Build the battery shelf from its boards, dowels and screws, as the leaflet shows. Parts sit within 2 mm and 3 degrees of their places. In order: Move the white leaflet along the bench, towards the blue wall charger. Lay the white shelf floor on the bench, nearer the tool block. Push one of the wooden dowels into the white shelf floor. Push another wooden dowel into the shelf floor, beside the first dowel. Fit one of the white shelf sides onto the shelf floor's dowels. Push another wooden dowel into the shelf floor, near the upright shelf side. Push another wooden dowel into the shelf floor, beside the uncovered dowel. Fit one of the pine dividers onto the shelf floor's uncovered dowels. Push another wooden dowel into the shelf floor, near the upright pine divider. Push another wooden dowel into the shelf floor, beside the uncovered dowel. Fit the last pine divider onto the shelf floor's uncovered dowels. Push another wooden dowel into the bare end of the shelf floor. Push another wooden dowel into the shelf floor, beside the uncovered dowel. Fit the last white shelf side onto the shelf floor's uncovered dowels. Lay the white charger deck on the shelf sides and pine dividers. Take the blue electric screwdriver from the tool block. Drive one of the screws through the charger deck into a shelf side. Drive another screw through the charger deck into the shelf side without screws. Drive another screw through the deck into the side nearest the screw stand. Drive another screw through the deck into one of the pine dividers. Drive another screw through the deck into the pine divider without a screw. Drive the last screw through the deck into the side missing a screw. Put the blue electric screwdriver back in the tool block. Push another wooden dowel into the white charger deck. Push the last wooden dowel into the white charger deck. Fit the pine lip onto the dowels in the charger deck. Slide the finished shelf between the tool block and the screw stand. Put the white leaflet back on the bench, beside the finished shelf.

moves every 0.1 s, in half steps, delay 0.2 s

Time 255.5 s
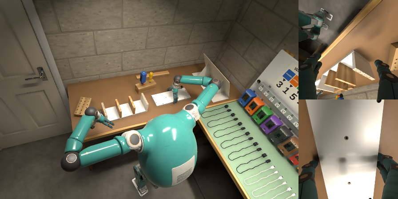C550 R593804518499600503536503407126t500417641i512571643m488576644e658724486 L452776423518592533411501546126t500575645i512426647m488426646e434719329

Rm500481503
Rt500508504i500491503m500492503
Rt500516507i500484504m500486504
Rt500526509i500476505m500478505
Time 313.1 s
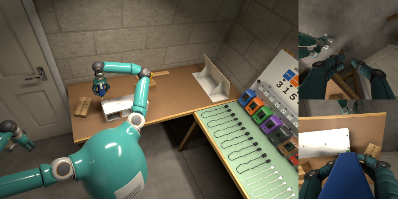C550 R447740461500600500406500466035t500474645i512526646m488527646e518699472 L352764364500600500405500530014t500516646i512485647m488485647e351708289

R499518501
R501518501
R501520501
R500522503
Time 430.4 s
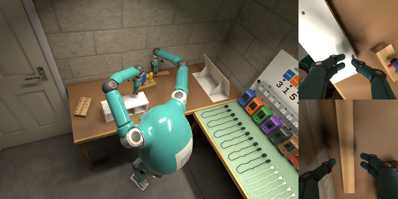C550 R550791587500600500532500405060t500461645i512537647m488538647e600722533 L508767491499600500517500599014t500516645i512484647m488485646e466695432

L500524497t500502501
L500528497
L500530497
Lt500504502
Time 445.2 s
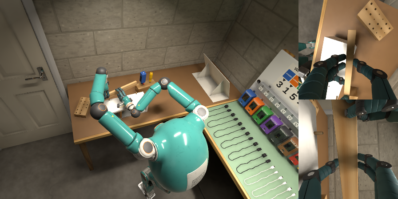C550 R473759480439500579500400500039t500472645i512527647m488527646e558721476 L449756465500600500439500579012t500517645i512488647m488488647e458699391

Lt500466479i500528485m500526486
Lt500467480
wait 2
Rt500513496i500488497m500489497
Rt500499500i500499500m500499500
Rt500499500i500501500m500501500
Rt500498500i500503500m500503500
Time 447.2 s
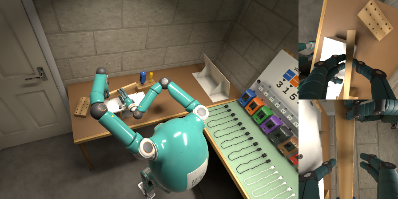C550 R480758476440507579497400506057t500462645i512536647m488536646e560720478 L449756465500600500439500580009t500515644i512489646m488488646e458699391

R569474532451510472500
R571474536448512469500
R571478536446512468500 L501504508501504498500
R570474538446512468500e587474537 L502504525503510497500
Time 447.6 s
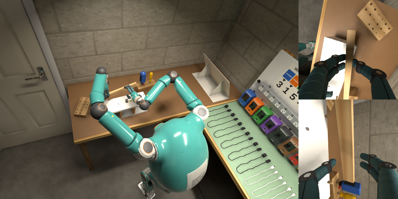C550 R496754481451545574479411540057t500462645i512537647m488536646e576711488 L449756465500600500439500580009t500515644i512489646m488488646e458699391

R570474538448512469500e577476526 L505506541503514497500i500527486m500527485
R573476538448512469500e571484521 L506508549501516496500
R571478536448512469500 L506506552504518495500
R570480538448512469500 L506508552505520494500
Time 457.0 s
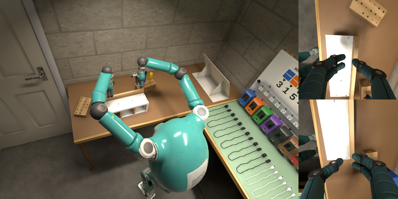C550 R518745489500600500461500592029t500475646i512522647m488522647e591706493 L457748461499600504462496592014t500517646i512485647m488485647e456694382

R512496492 L492486457i500491500m500491500
L496494473
L499498489
hold
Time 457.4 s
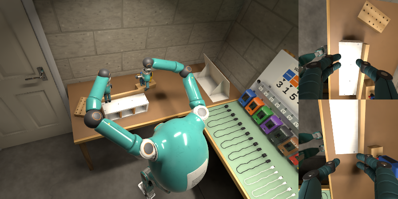C550 R524743485500600499461501592040t500471646i512528647m488528647e595705494 L456743449499600504462496592038t500529645i512473647m488473647e454693372

R500504500
hold
hold
hold
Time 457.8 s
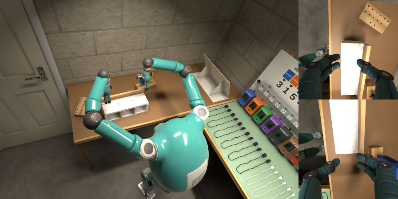C550 R524743485500600499461501592040t500471646i512528647m488528647e594705494 L456743448499600504462496592040t500529645i512472647m488472647e454693372

hold
hold
L499504502
R499504502
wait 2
R500500500
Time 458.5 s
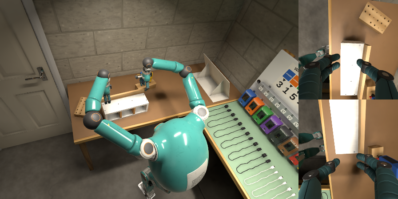C550 R523744485500600499461501592040t500471646i512528647m488528647e594705494 L455744448499600503462496592040t500529645i512472647m488472647e454693372

Rt500498500i500503500m500502500 L500502500
R495508488503488497500t500489500i500511500m500511500 L493512486
R488516474505474491500t500481500i500519500m500519500e475496489 L482524469
R479524459509460486500t500475500i500525500m500525500e458482478 L467536449498500499500
R473530448510450485500t500480500i500521500m500521500e449484473 L457548433e479522438
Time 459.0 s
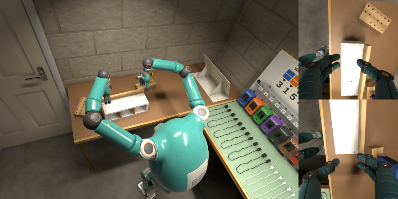C550 R523745484502600500456501590050t500466646i512533647m488533647e592705493 L455745447499600503462497592040t500529645i512472647m488472647e452694369

R471534444513446485500e446484468 L454556424496500499500e481524432
R471530444516444487500e449480465 L455550426e486522433
R474536444517444489500e447492466 L457554427496500499500
R474534444517444489500 L459550431
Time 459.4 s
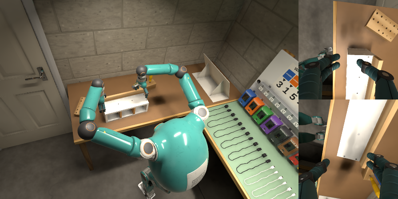C550 R517751473511599511426500567096t500443646i512556647m488556647e581701486 L446755432500600502462498593040t500529645i512472647m488472647e448699355

R474534444519444490500 L467540446
R474534444519444493500 L477526465497500500500
R477534444519444495500 L490514484
R478534445520444498500 L497504495
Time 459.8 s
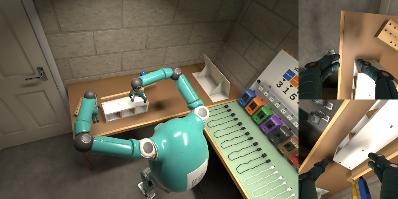C550 R512757463511596527407500536097t500442646i512557647m488557647e572701481 L438764420500600500462500593040t500529645i512472647m488472647e447703346

R477534444521444500500
R475534443521444502500e469500469
R477534444520444504500e475496471
R478536448519444505500
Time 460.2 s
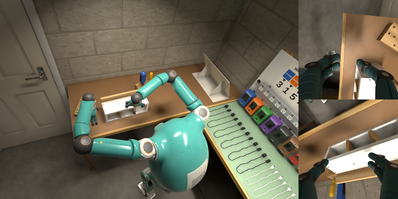C550 R506766450495589546401500489097t500442646i512557647m488557647e562702473 L437766417500600499462501593040t500529645i512472647m488472647e447704344

R481556466513458506500
R482576490507474504500
R487590510503488503500
R490590518e487564515
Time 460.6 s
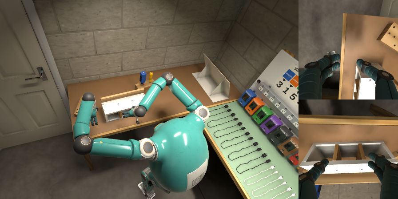C550 R501776441474582551410500456097t500442646i512557647m488557647e557707469 L437766417500600499462501593040t500529645i512472647m488472647e447704344

R493570518
R495546512
R498524506
hold
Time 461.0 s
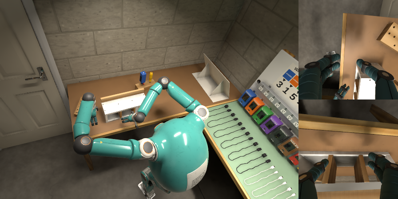C550 R499792444472582551412499453097t500442646i512557647m488557647e555716471 L437766417500600499462501593040t500529645i512472647m488472647e447704344

hold
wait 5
R500498500 L500498500
hold
hold
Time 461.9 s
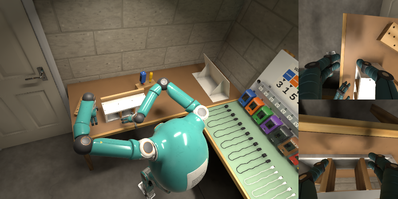C550 R499795445472582551412499453097t500442646i512557647m488557647e555718471 L437766417500600499462501593040t500529645i512472647m488472647e447704344

hold
R497500513
R495500525
R496502530500502500500
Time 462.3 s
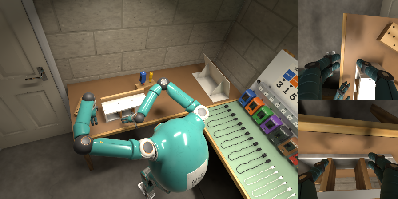C550 R499794446472582551412499453097t500442646i512557647m488557647e555718472 L437765417500600499462501593040t500529645i512472647m488472647e447704344

R494502529
R493500523500502500500
R490498518
R486500520
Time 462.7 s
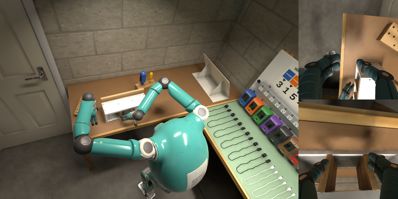C550 R497795452473582551411499454097t500442646i512557647m488557647e557718475 L437765417500600499462501593040t500529645i512472647m488472647e447704344

R480500527
R477500530t500501500
R476500529
R476500529
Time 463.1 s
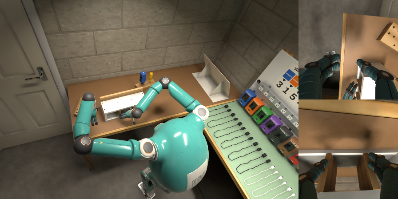C550 R495794455473582551411499454099t500441646i512557647m488557647e558719475 L437765417500600499462501593040t500529645i512472647m488472647e447704344

R476500529t500502500
R477500528m500500499
R481498523
R488498514t500502500
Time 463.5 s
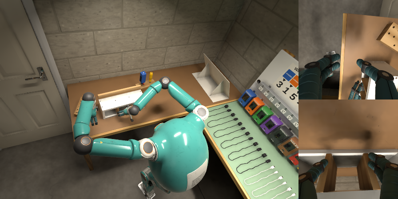C550 R489795462473582551411499455098t500441645i512557647m488557647e558720476 L437765417500600499462501593040t500529645i512472647m488472647e447704344

hold
hold
R490500512e500496497
R484500523
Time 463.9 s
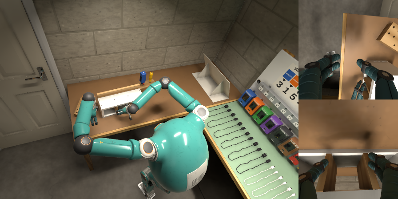C550 R488794463473582551411499455098t500442645i512557647m488557646e558721477 L437765417500600499462501593040t500529645i512472647m488472647e447704344

R478500529
R478502529
R477500533m500500501
R476500538
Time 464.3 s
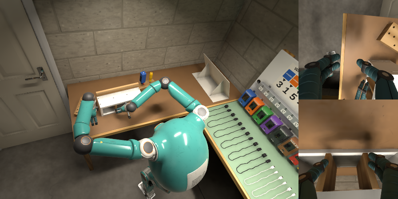C550 R484794468473582551411499455097t500442645i512557647m488557646e558721476 L437766417500600499462501593040t500529645i512472647m488472647e447704344

R474500543
R473500548501500498500
R473500551
R472500549
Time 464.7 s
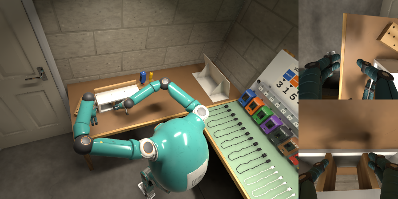C550 R479794477473582551411499455097t500443645i512557647m488557647e558723477 L437765417500600499462501593040t500529645i512472647m488472647e447704344

R472500549m500499500e495508496
R473500548t500499501e494506495
R477500540
R481500531m500499500
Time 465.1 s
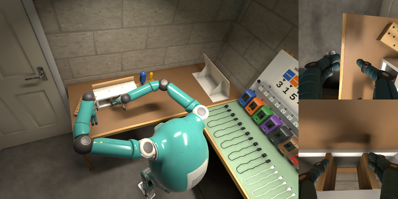C550 R474794486474582551411500455097t500443645i512557647m488557647e558725476 L437765417500600499462501593040t500529645i512472647m488472647e447704344

R490500518
R496500507
hold
Rt500500499
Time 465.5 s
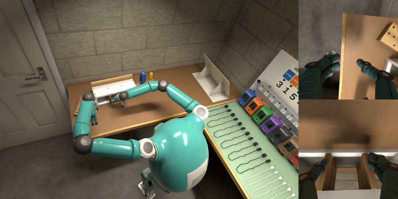C550 R470794491474582551411500455098t500442646i512557647m488556647e556727475 L437765417500600499462501593040t500529645i512472647m488472647e447704344

R500500500
R507500485
R514496468
R515470458m500501500
R515440460
R515416460e511442496
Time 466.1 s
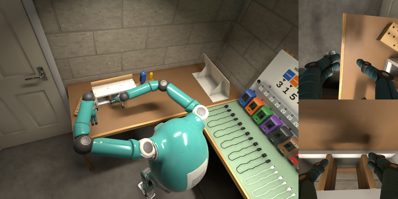C550 R472794488473582551411499454097t500442645i512557647m488556647e557726476 L437766418500600499462501593040t500529645i512472647m488472647e447704344

R518408466e512438495
R538420485e535442514
R564446507t500505500i500497500m500496500e554456535
R586466528500502500500t500512500i500489500m500488500e572462548
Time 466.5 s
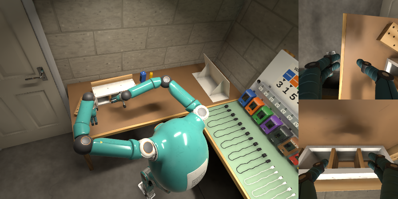C550 R476775479473582551411499454098t500442645i512557647m488557647e562711477 L437765417500600499462501593040t500529645i512472647m488472647e447704344

R597476537t500512500
R601480541498504499500i500489500m500488500
R601478541t500505500i500489500m500488500
R603482542t500503500i500489500m500488500e600480537
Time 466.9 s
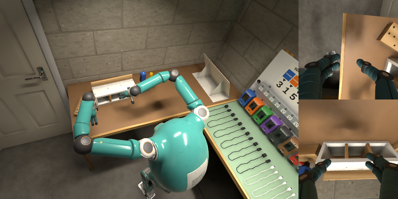C550 R495768485473581552411499455078t500452645i512548647m488547647e579705488 L437766418500600499462501593040t500529645i512472647m488472647e447704344

R603482542498502499500t500505500i500488500m500488500e603480529
R601480541t500507500i500488500m500489500
R601480541498502499500t500511500i500495500m500495500
R599480541500504497500t500512500i500494500m500496500
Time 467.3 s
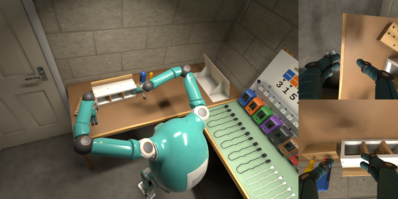C550 R514764493474581552410499456063t500456645i512537647m488535647e596702493 L437765417500600499462501593040t500529645i512472647m488472647e447704344

R600480542t500503500i500496499m500497499
R603480542t500509498i500488498m500489498e618496490
R601480541500502500500t500502500i500498500m500498500
R601480541t500513497i500492498m500493498
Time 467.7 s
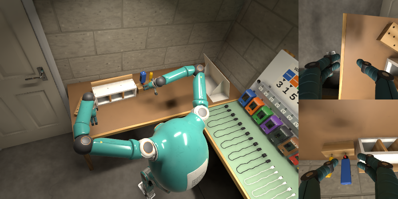C550 R539759503475582552410499457044t500467645i512529647m488528646e627701495 L437766417500600499462501593040t500529645i512472647m488472647e447704344

R601480541500504500500t500500501i500504501m500504501
R601480541t500499501m500504501
R601480541500502497500
R603480542498502496500
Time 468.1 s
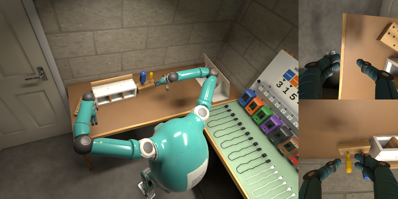C550 R561755512475581553409499459032t500474644i512524646m488524646e653704488 L437765417500600499462501593040t500529645i512472647m488472647e447704344

R603480542497504495500
R600480542496506489500
R599478541493506484500
R597478543491506479500
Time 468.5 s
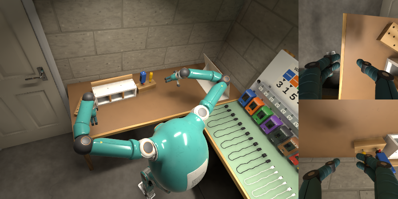C550 R581751520478583552408500460039t500471645i512527647m488528647e667708480 L437765417500600499462501593040t500529645i512472647m488472647e447704344

R597480543490508478500
R600480542490508478500
R600480542491508479500
R600480542491508479500
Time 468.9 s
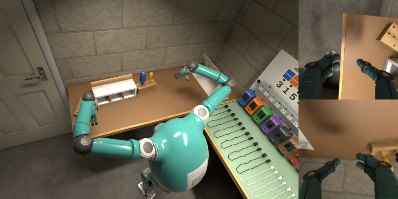C550 R605746530493589546407511464039t500471645i512527647m488528647e676711472 L437766417500600499462501593040t500529645i512472647m488472647e447704344

R599480541491508479500
R599480541490506478500
R600480542490506478500
R600478542491508479500
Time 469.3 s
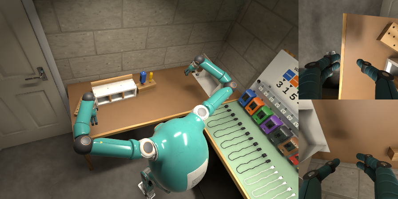C550 R627741539508592539408522467040t500471645i512527647m488528647e677711471 L437765417500600499462501593040t500529645i512472647m488472647e447704344

R599478541491508479500
R600480542490506478500
R599482541490506478500
R600486542491508479500
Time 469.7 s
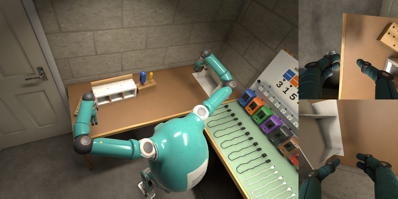C550 R647737546521592532410532469040t500471645i512527647m488528647e676711472 L437765417500600499462501593040t500529645i512472647m488472647e447704344

R600490542491508479500
R597494543491506479500e469492524
R590496539493506481500e468488525
R569494530494504485500
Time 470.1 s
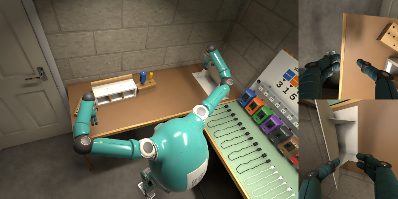C550 R671734556537590522414542470040t500471645i512527647m488528647e669710478 L437765417500600499462501593040t500529645i512472647m488472647e447704344

R546498520496502489500
R521500512499500492500
R506500505501500496500
hold
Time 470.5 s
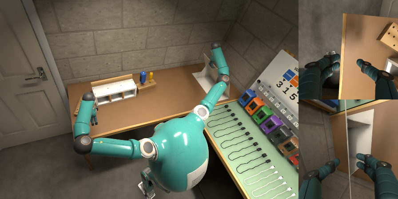C550 R685734562545588517418548470040t500471645i512527647m488528647e664708482 L437766417500600499462501593040t500529645i512472647m488472647e447704344

hold
hold
hold
hold
